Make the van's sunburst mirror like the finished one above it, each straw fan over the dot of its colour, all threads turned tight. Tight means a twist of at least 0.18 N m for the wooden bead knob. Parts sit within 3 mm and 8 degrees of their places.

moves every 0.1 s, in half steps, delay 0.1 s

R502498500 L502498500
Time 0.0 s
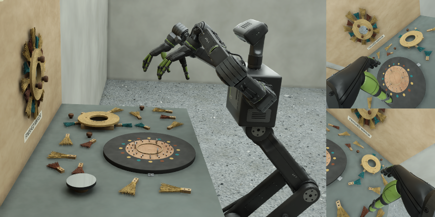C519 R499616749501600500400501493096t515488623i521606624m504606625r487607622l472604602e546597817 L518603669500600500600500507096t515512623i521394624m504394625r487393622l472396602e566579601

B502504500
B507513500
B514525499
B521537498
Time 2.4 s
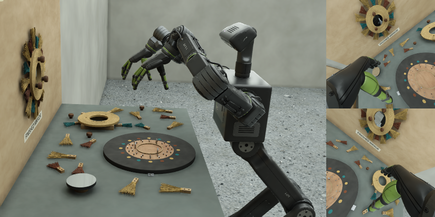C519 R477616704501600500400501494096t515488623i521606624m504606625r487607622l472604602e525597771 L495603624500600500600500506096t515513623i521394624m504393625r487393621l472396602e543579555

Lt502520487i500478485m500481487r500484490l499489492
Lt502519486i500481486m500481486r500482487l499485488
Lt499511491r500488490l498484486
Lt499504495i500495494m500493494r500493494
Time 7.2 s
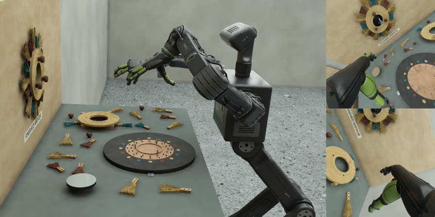C519 R461637768452582532415465461096t515488623i524605624m506606625r490540566l479539559e571616797 L495603624500600500600500506096t516536606i521370607m504370608r487369604l470376585e543579555

R532542514481506463500
R533536508480504465500
R534528502482500467500e500496500
R531520496482498471500e500494500
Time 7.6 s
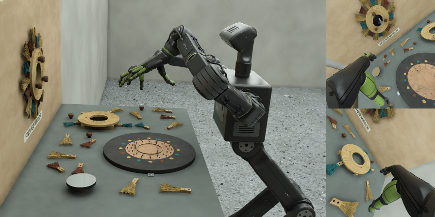C519 R469646770476595520407484467096t515488623i524605624m506606625r490540566l479539559e571615797 L495603624500600500600500506096t516536606i521370607m504370608r487369604l470376585e543579555

R529514494483498476500e500500498
R527512491485498478500e500504498
R525508491486496482500e500504498
R521502491486496484500e500500498
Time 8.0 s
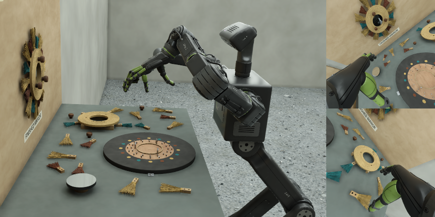C519 R475649768492599508406495467096t515488623i524605624m506606625r490540566l479539559e571615797 L495603624500600500600500506096t516536606i521370607m504370608r487369604l470376585e543579555

R519500490487496488500e500500500
R515498492491496491500e500500498
R511498493495498493500e500502498
R507496495e498500500
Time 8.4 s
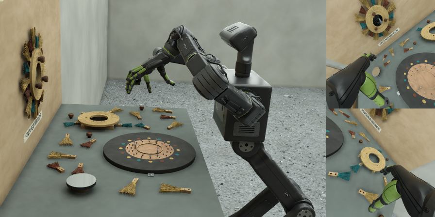C519 R478650767499600501406499465096t515488623i524605624m506606625r490540566l479539559e571615797 L495603624500600500600500506096t516536606i521370607m504370608r487369604l470376585e543579555

R504498497498500498500e500500498
Re500500498
Re500500498
Re500500498
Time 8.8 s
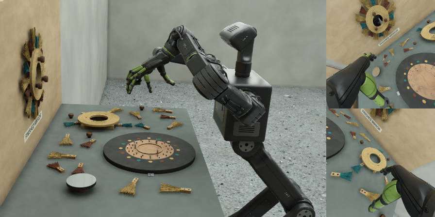C519 R478650767500600500406500465096t515488623i524605624m506606625r490540566l479539559e571615797 L495603624500600500600500506096t516536606i521370607m504370608r487369604l470376585e543579555

hold
hold
R502506498t500502501i500497501m500498500 L495508491500502500500t499498502i500502502m500502502r500502502l501503503
R502516498t500512501i500485501m500488500 L486518482500506500500t500491509i500512510m500512510r500512510l502511511
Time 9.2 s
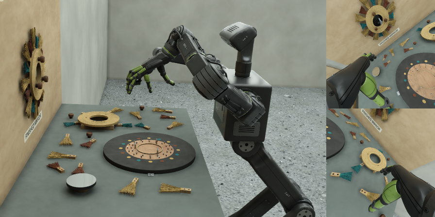C519 R478651767500600500406500465096t515488623i524605624m506606625r490540566l479539559e571614797 L495604624500600500600500505096t515536606i521370607m504370608r487370605l470377586e543579555

R502534498t500511501 L470536468500514500500t500488510i500512510l502511511
R502550496t500514501i500489500m500488500 L456554454500520502500t500490508i500513510m500512509r500512509l501505505
R502562496t500512500i500490500m500488500 L441572440502524502500t500492505i500506504m500506504r500505504l500503503
R504562499t500512500i500489500m500488500 L432584431502528502500i500506504m500505504r500505503
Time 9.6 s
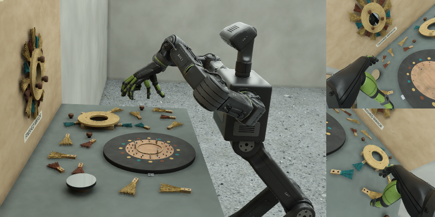C519 R479661766500600500406500465071t515504625i524589626m506591625r490540566l479539559e573613797 L485615615500600500600500491096t515524616i521384619m504383619r487383615l472388596e545590547

R504552499t500512500i500489500m500488500 L429588428499530504500t500496502i500504502m500504502r500504503
R504542499t500511500i500489500m500488500 L429588428499532504500t500496502m500503502e520558472
R502548498502500500500t500510500i500488500m500488500 L429588428502532502500t500498501i500505502m500504501e515550480
R502554498t500509500i500487500m500488500 L429588428502532502500t500505497i500501500m500501500e501548490
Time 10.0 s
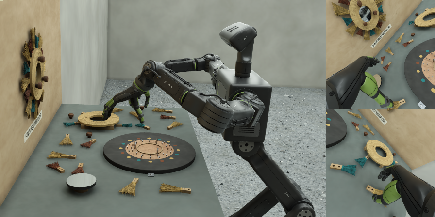C519 R479672766501600500406501465042t515517625i524574626m506576625r490540566l479539559e572614797 L469634600499600501595501468096t515519619i521389621m504388622r487387618l472390598e548604541

R502546498t500509500i500494500m500489500 L427590428501530504500t500501499i500501500m500501500e490544499
R502532500t500509500i500495500m500495500 L427590428501530504500t500490503i500505502m500503501
R502516500t500504500m500496500 L427588428501532504500t500479506i500510503m500506501
R502506498t500504500 L428584430501532504500t500477506i500511504m500507502
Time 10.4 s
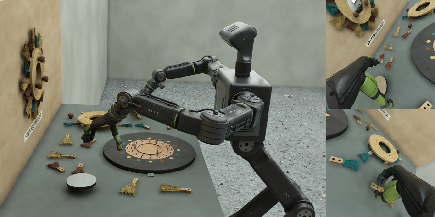C519 R479680766501600500406501465024t515527625i524566626m506566626r490540566l479539559e571615797 L453654585497600502585503447096t515512621i521394623m504391623r487387618l472390598e544613542

Rt500504499i499496499m500496499r500500499 L437568439499528504500t500505498i500496498m500498499
Rt500502500i500499500m500499500 L448552451500522502500t500514497i500490497m500494499
L466538465500516502500t500516496
Rl500500501 L480534479500510502500
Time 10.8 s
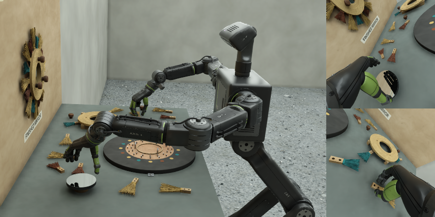C519 R479681766501600500406501465020t515529625i524564626m506564625r490540566l479539559e572615797 L440668574497600504574505433096t515517620i521389621m504388622r487387618l472390598e534621550

Ri500501500 L493528489
L499524496
L502514498
L502506500
